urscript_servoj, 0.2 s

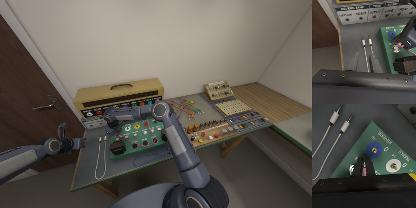R joints -17 73 36 63 -56 67 17, 536 127 68, 8 7 -99, 70 -72 0, 9. L joints 44 10 30 122 -17 13 -19, 468 289 172, 59 -14 -80, -23 -97 0, 28. Torso joints 524. Base. Head -16 41. Camera 54 -22 726, 72 -21 -66, -28 -96 0
servoj([-0.2893, 1.2673, 0.6207, 1.1003, -0.9709, 1.1738, 0.2948]) # right
rq_move(234) # right
servoj([0.7593, 0.1690, 0.5279, 2.1342, -0.3032, 0.2209, -0.3383]) # left
rq_move(191) # left
set_torso([0.524])
set_base([0.000, 0.000, 0.0000])
set_head([-0.2826, 0.7154])

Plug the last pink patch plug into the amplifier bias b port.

servoj([-0.2882, 1.2690, 0.6191, 1.1026, -0.9733, 1.1695, 0.2953]) # right
rq_move(255) # right
servoj([0.7595, 0.1686, 0.5284, 2.1337, -0.3026, 0.2218, -0.3385]) # left
set_base([0.000, 0.000, -0.0001])
set_head([-0.2800, 0.7154])
